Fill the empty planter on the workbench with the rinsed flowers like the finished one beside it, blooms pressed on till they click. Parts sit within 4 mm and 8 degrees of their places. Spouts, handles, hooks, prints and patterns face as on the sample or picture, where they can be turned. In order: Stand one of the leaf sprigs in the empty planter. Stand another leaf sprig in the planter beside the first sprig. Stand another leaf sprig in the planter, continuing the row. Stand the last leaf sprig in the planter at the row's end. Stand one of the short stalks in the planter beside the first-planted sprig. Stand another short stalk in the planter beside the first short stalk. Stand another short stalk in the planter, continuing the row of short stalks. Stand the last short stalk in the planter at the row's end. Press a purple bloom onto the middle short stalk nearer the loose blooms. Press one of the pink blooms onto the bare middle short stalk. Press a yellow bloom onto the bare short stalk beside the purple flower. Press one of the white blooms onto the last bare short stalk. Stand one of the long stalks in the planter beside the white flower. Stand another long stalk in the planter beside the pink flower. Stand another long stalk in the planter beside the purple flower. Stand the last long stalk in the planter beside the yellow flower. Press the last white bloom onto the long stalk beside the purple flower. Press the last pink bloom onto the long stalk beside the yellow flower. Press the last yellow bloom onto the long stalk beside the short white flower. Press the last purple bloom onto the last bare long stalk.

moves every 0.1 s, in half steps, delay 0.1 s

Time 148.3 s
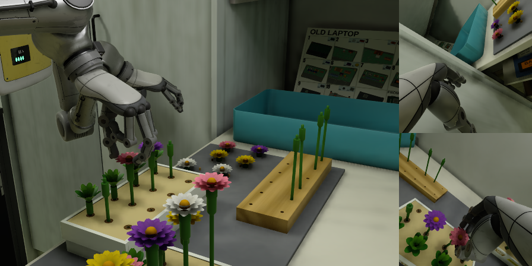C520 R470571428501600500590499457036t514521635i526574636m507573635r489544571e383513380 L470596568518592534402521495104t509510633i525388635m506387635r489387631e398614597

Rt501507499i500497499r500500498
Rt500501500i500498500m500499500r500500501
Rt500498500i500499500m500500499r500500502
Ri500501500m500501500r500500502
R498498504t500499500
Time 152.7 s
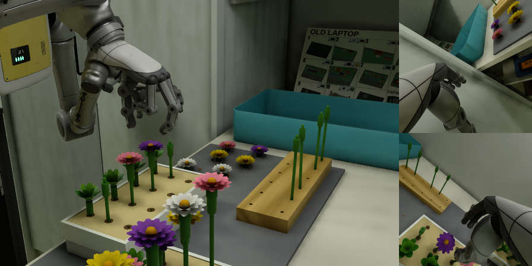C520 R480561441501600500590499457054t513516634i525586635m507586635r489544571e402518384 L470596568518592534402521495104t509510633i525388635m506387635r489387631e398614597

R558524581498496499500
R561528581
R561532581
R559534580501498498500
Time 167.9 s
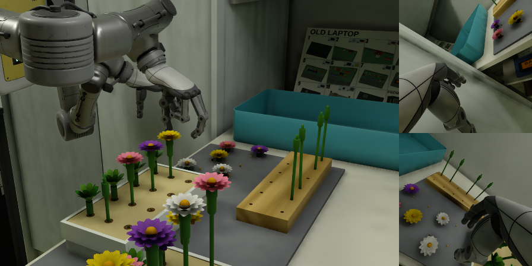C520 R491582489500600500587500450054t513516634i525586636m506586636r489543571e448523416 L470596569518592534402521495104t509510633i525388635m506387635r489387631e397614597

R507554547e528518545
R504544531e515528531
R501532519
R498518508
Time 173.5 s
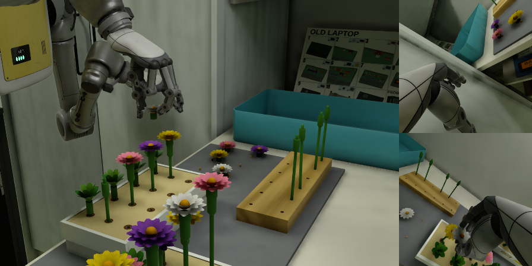C520 R477558456500600500587500451032t515526634i526574636m507575635r489545562e420501392 L470596569518592534402521495104t509510633i525388635m506387635r489387631e397614598

R460486401t499508498
R460492401t499507498
R462498402t499507498
R463504408t499507499
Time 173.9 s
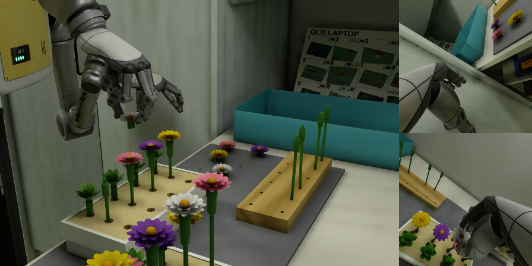C520 R469556435500600500587500451031t515527634i526574636m507574635r489545562e393495383 L470596568518592534402521495104t509510633i525388635m506387635r489387631e397614598

R468508419t499507499
R473512436t499507499
R479516450t499507498
R486516467t499507498
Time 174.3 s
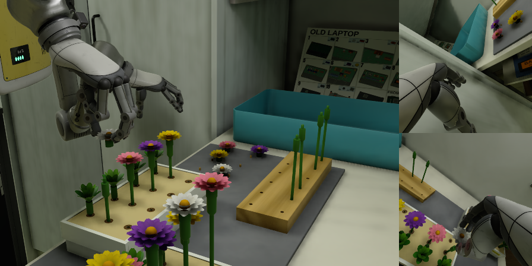C520 R463558419500600500587500451031t515527634i526574635m507574635r489545562e372490382 L470596568518592534402521495104t509510633i525388635m506387635r489387631e397614598

R491514484t499507498
R496510495t499507499
Rt499506499
R499500502t499506499
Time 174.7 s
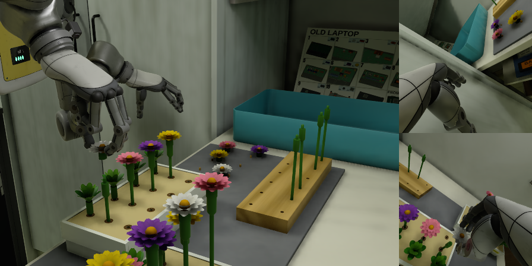C520 R462561415500600500587500451031t515527634i526574635m507574635r489545562e368489383 L470596568518592534402521495104t509510633i525388635m506387635r489387631e397614598

Rt499507499
Rt499507499
Rt499507499
Rt499507498
Rt499507498
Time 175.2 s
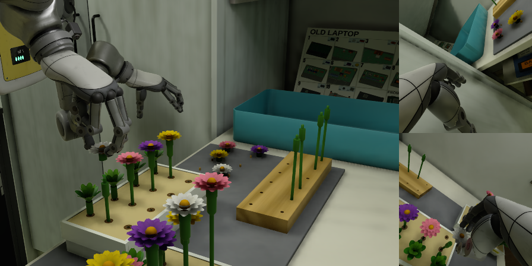C520 R462561415500600500587500451031t515527634i526574635m507574635r489545562e367489383 L470596568518592534402521495104t509510633i525388635m506387635r489387631e397614598

R500496504t499506498
R499496506t499506499
Rt499506499
Rt499506499
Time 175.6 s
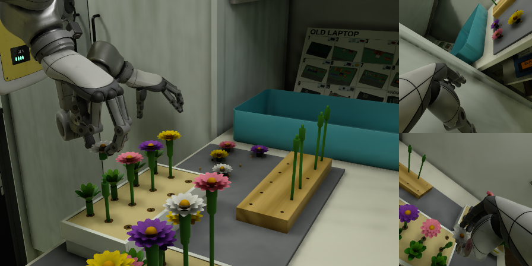C520 R462561415500600500587500451031t515527634i526574635m507574635r489545562e368489383 L470596568518592534402521495104t509510633i525388635m506387635r489387631e397614598

Rt499507499
Rt499507498
R497508501t499507498
R495526502t499507498
R495536502t499507499
R496530503t498506499
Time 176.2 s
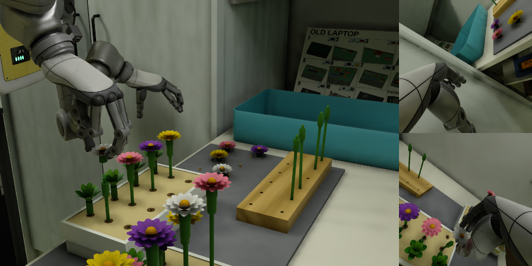C520 R462564415500600500587500451030t515528634i526574635m507574635r489545562e368490383 L470596569518592534402521495104t509510633i525388635m506387635r489387631e397614598

R499518502t498507499
R498508504t499507498
R498504504t499508498
R498504504t499508498
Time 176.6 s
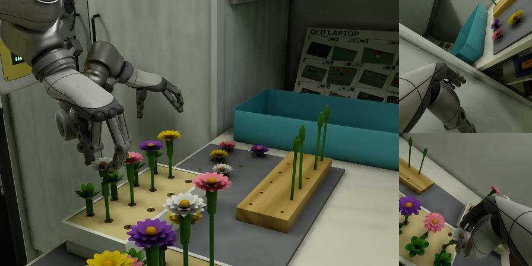C520 R462569415500600500587500450032t515526634i526574635m507574635r489545562e369491382 L470596568518592534402521495104t509510633i525388635m506387635r489387631e397614598

R499504502t499509499
R499506502t499509499
R498506504t499509498
Rt499510498
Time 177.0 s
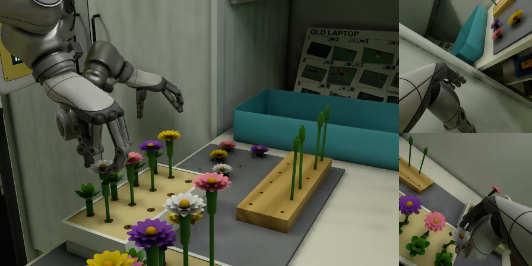C520 R462570415500600500587500451035t514524634i526575636m507575635r489545562e370492382 L470596569518592534402521495104t509510633i525388635m506387635r489387631e397614598

Rt499510498
Rt500511498m500497500
Rt500511498
R497498501t500511498
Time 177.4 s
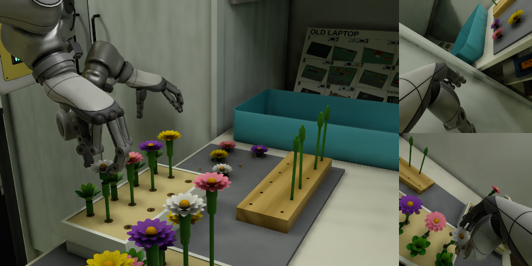C520 R462570415500600500587500451036t514523634i527576636m507575635r489545562e370492382 L470596569518592534402521495104t509510633i525388635m506387635r489387631e397614598

R497486501t500511498m500496499
R499470502t500511499
R498454504t500511499
R498456504t500511498
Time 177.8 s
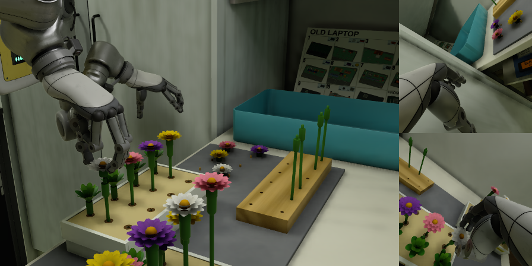C520 R462567415500600500587500451036t514524634i527576636m507576636r489545562e369491382 L470596568518592534402521495104t509510633i525388635m506387635r489387631e397614598

R497470501t500511498
R499486502t500511498
Rt500511498
Rt500511498 L499500502
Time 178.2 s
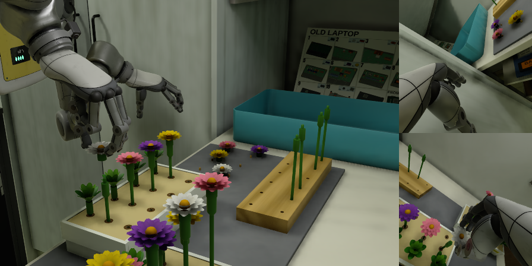C520 R461561415500600500587500451036t514524635i527576636m507576636r489545562e367489383 L470596569518592534402521495104t509510633i525388635m506387635r489387631e397614598

Rt500511498
Rt500511498
R499508502t500511498i498494499
R499526502t500511498
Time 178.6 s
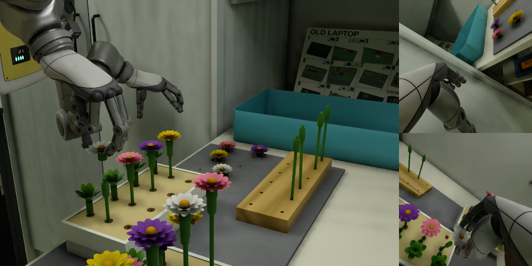C520 R462561415500600500587500451036t514524635i527576636m507576636r489545562e367489383 L470596569518592534402521495104t509510633i525388635m506387635r489387631e397614598

R500536500t501511498
R499530502t501511498
R497520501t501511498
R496510503t501511498
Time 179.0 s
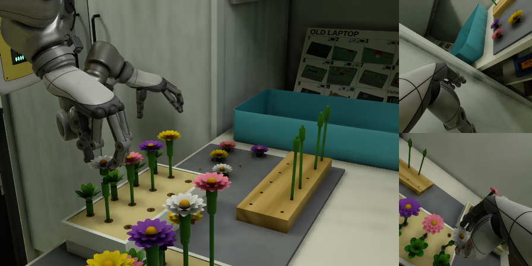C520 R462568415500600500587500451036t514524635i526576636m506576636r489545562e369491382 L470596568518592534402521495104t509510633i525388635m506387635r489387631e397614598

R498504504t501511498
R498502504t501511498
R499504502t501511498
R499506502t501511498
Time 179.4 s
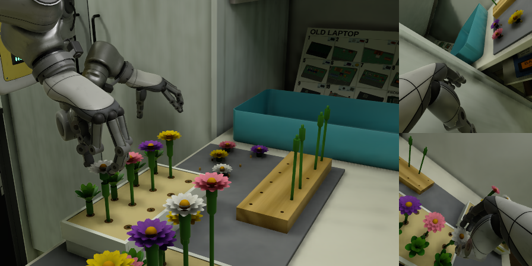C520 R462569415500600500587500451036t514524635i526576636m506576636r489545562e370492382 L470596569518592534402521495104t509510633i525388635m506387635r489387631e397614598

R498506504t501511498
Rt501511498
Rt501511498
R499498502
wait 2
Rt501513497i499492498m500495498
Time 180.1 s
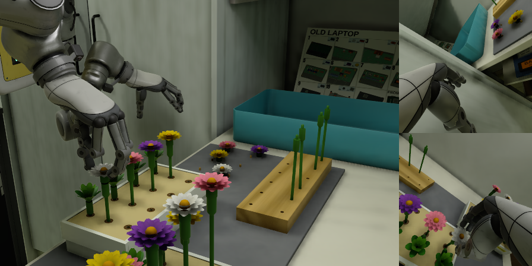C520 R462571415500600500587500451036t514524635i526576636m506576636r489545562e370493382 L470596568518592534402521495104t509510633i525388635m506387635r489387631e397614598

R498502504t502520495i499489497m500492497
R498506504t502524494i498487497m500489497
R499510502t502524494r500501499
R499512502t502524494
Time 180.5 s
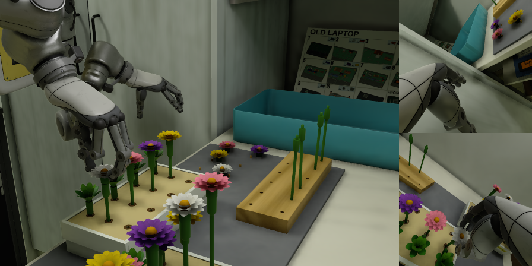C520 R462571415500600500587500451035t514524634i526576636m506575636r489545562e370493382 L470596569518592534402521495104t509510633i525388635m506387635r489387631e397614598

R497516501t502523494r500501499
R497520501t502523494
R497524501t502523494m500489496r500500499
R497528501t502524494
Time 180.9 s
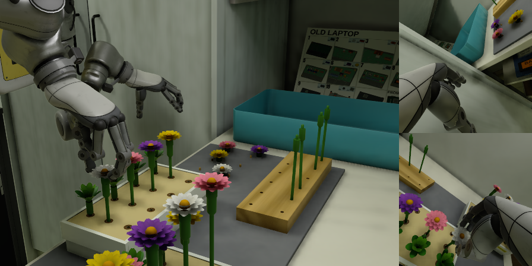C520 R462572415501600500587499451035t514524634i526576636m506575635r489547561e371493382 L470596569518592534402521495104t509510633i525388635m506387635r489387631e397613598

R497532501t502524494
R496534500t502524494
R499500497500500500500t502524494
R499500497t502524494
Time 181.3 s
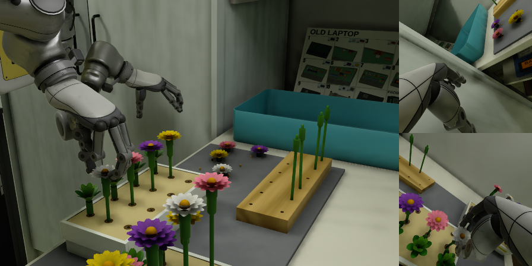C520 R462572416501600500587499451035t514524634i526575635m506575634r489546560e371494382 L470596569518592534402521495104t509510633i525388635m506387635r489387631e397613598

R501504498500500500500t502524494
Rt502524494
Rt502524494
R496504503t502524494m500489497
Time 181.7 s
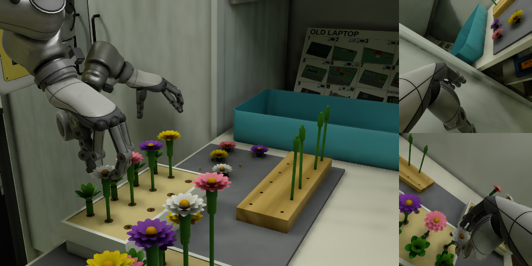C520 R462572415501600500587499451035t514524634i526575636m506575635r489546560e371493382 L470596569518592534402521495104t509510633i525388635m506387635r489387631e397614598

R496502503t502524494
R495498502t502524494
R494496503t501517497i499491498m500492498 L499500502
R495494504t500505499i500498499m500498499
Rt500499500i500501500m500501500
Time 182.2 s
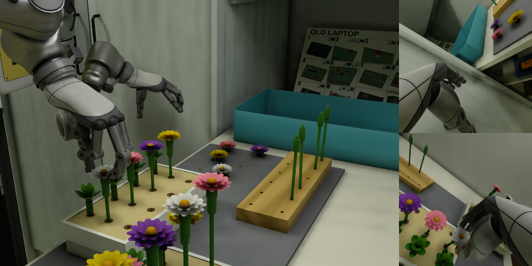C520 R462572415501600500587499451035t514524634i526575636m506575635r489546560e370493382 L470596568518592534402521495104t509510633i525388635m506387635r489387631e397614598

hold
Ri499501500m500501500
Rt500499500
Rt500497500i500503500m500503500
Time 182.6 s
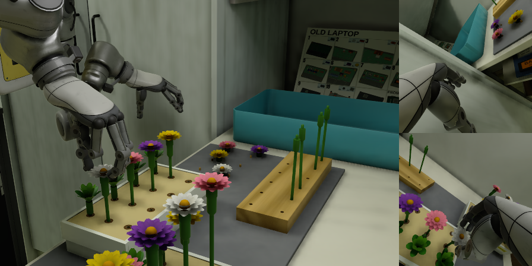C520 R462571415501600500587499451039t514522634i526577636m506577636r489546560e370493382 L470596569518592534402521495104t509510633i525388635m506387635r489387631e397614598

Ri500503500m500503500
Rt500499500i500503500m500503500r500499501
Rt500501500r500498505
Rr500499506
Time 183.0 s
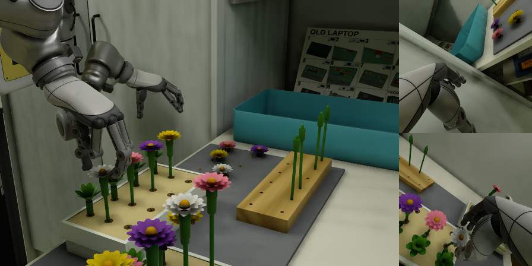C520 R462571415501600500587499451045t513520634i526581636m506580636r489546561e370493382 L470596569518592534402521495104t509510633i525388635m506387635r489387631e397614598

Rm501500500r500499506
Ri500499500r500499506
Rr500499505
hold
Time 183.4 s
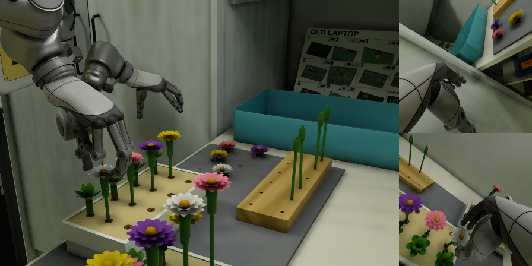C520 R462571415501600500587499451044t514521634i526581636m507580635r489544569e370493382 L470596569518592534402521495104t509510633i525388635m506387635r489387631e397614598

hold
R499498502
R500498500
R502498501
R502498501
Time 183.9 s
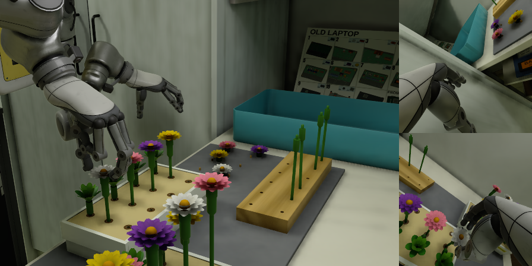C520 R462571415501600500587499451043t514521634i526580636m507580635r489544571e370493382 L470596569518592534402521495104t509510633i525388635m506387635r489387631e397614598

hold
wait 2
R496498503
hold
hold
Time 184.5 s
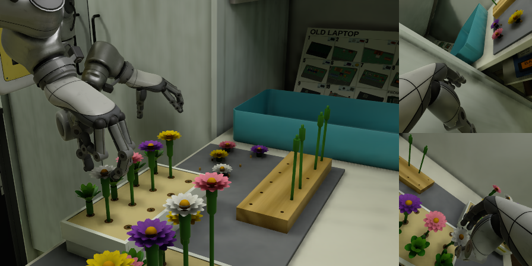C520 R462571415501600500587499451043t514521634i526580636m507580635r489544571e370493382 L470596569518592534402521495104t509510633i525388635m506387635r489387631e397614598

R498498504
R498496504
R498492504t500499500i500501500m500501500
R499488502t499497500i500504500m500504500
R499484502
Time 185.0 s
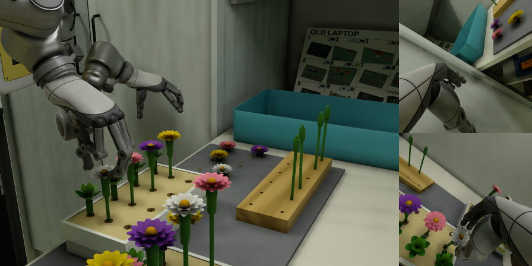C520 R462570415501600500587499451044t514520634i526581636m507581636r489544571e370493382 L470596568518592534402521495104t509510633i525388635m506387635r489387631e397614598

R499480502
R500474504
R510462507
R521450511
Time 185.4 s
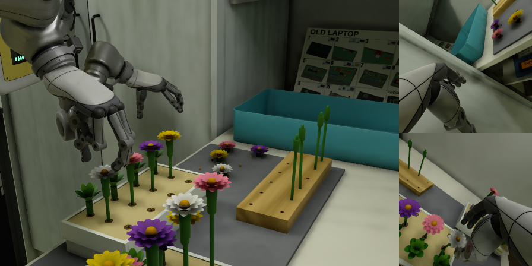C520 R462566415501600500587499451050t513518634i526584636m507584636r489544571e369491382 L470596568518592534402521495104t509510633i525388635m506387635r489387631e397614598

R539458516
R550474520
R547492518
R531500514
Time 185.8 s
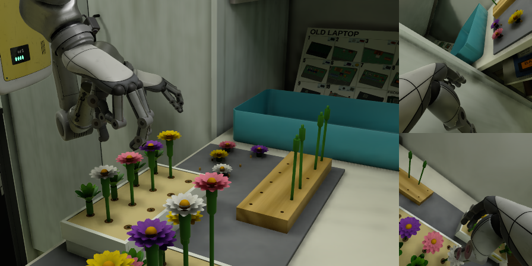C520 R471559418501600500587500451050t513518634i526584636m507584636r489544571e376493382 L470596569518592534402521495104t509510633i525388635m506387635r489387631e397614598

R513500509
hold
hold
hold
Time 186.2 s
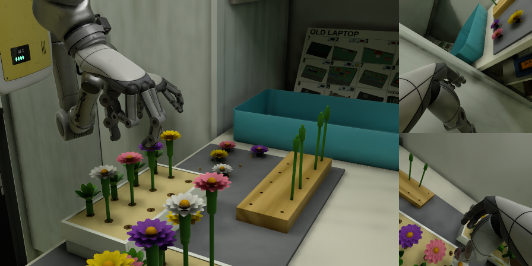C520 R474560419501600500587499451050t513518634i526584636m507584636r489544571e381496381 L470596568518592534402521495104t509510633i525388635m506387635r489387631e397614598

hold
Rt500497500i499504501m499495498
Rt498488501i496514502m498478486
Rt496480500i493522500m499469469
Rt497479499i494519498m501471455
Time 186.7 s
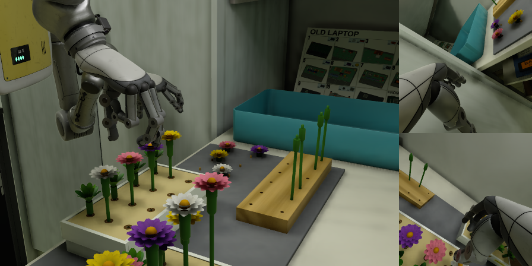C520 R474560419501600500587499451055t512511635i523594638m505569627r489544571e381496381 L470596569518592534402521495104t509510633i525388635m506387635r489387631e397614598

Rt497483498i494514497m502486462
Rm501495478
Rm500499491
hold
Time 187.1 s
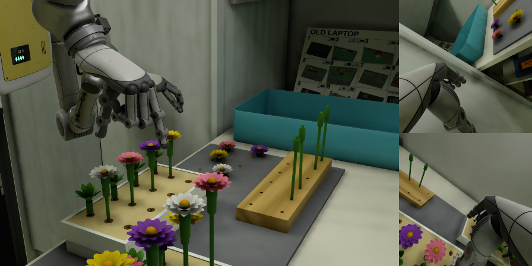C520 R474560419501600500587499451073t509491633i516612634m507547582r489544571e381496381 L470596569518592534402521495104t509510633i525388635m506387635r489387631e397614598

Rm500500499
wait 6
R516496509t501505501i500494501
R535496514t501508501i500490501
R558496522t502511501i500488501
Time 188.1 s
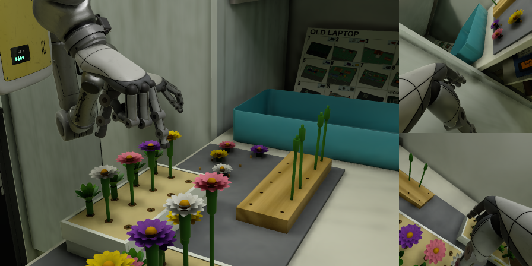C520 R475560420501600500587499451072t509491633i516611635m507547580r489544571e382496381 L470596569518592534402521495104t509510633i525388635m506387635r489387631e397614598

R572494527t502511500i500490500
R582494533t502510500i500490500e592526515
R589494537t502509500i500490500e597524523
R594494537t502510500i500489500e601522532
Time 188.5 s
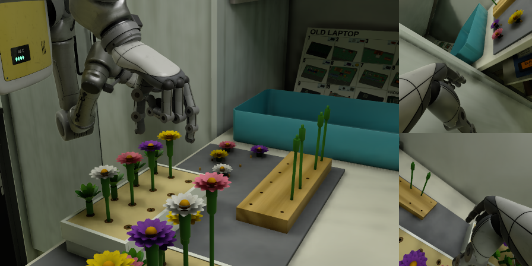C520 R489559424500600500587500451050t511505634i516596635m507547580r489544571e398502383 L470596568518592534402521495104t509510633i525388635m506387635r489387631e397613598

R594496537t502510500i500489500
R596496536t502510500i500489500
R594498537t501509500i500489500
R594500537t501508500i500489500
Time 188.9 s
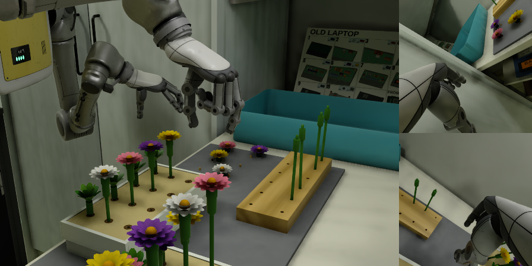C520 R509559432500600500587500451032t513517634i516582635m507547580r489544571e417506390 L470596569518592534402521495104t509510633i525388635m506387635r489387631e397614598

R594500537t501507500i500495500
R596502536t501508500i500495500
R593506534t500500499
R583510531t500506499i501489498m500500498r500500499
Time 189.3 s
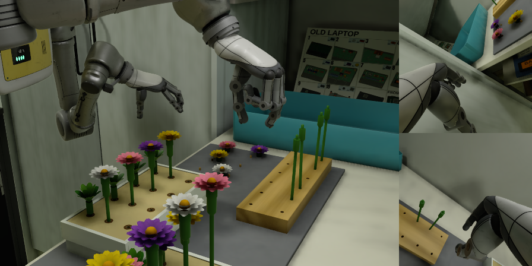C520 R529559439500600500587500451018t515526634i516573636m507547580r489544571e435509401 L470596569518592534402521495104t509510633i525388635m506387635r489387631e397614598

R570514526t500501500i500498500m499500500r500500501
R550516520499500497500t500502501m500500501
R532518513m500500501r500500501
R515514506t500506499i500494498m500500499r500500499
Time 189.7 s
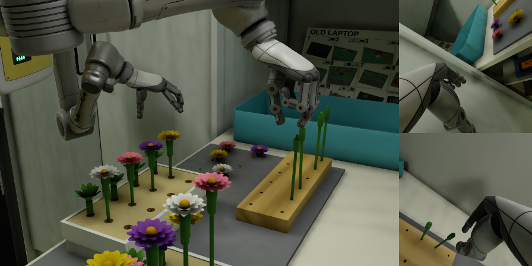C520 R544562444499600500587500451012t515529634i517568635m506547580r489544572e446512412 L470596569518592534402521495104t509510633i525388635m506387635r489387631e397614598

R504508502t501503500i500501500m500500499r500500499
R499502502m500500501
R499500502500500500500m500500501
Rt500499500r500500501
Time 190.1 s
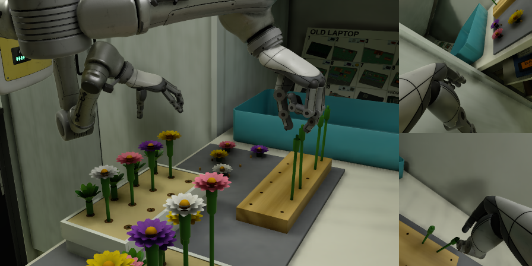C520 R546565445500600500587500451009t516532634i517568635m507547580r489544571e447513414 L470596569518592534402521495104t509510633i525388635m506387635r489387631e397614598

hold
R496500503
R496510503
R497522505
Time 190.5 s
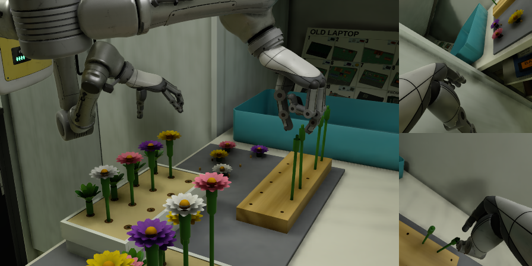C520 R546565445500600500587500451011t515531634i517569635m507547581r489544572e448513414 L470596569518592534402521495104t509510633i525388635m506387635r489387631e397614598

R498528504
R498530504
R497526501
R496518503
